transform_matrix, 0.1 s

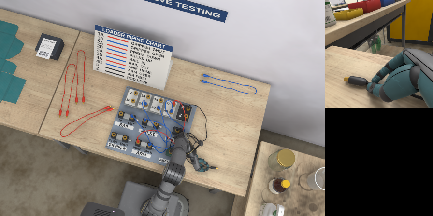R 361 -199 1, 12 -78 -61, -99 -14 -1, 0, tips 15 33 103, 14 47 104, 6 37 56. Base. Camera 30 -19 1957, 28 7 -96, 29 -96 2
matrix: 0.085 -0.989 0.118 0.361 -0.609 -0.145 -0.780 -0.199 0.789 -0.005 -0.615 0.001; gripper: 0.000; thumb: 0.015 0.033 0.103; index: 0.014 0.047 0.104; middle: 0.006 0.037 0.056
base: 0.000 0.000 0.000

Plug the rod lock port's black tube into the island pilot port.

matrix: 0.085 -0.989 0.117 0.361 -0.610 -0.145 -0.779 -0.199 0.788 -0.005 -0.616 0.001; thumb: 0.014 0.038 0.101; index: 0.014 0.043 0.102; middle: 0.006 0.037 0.055
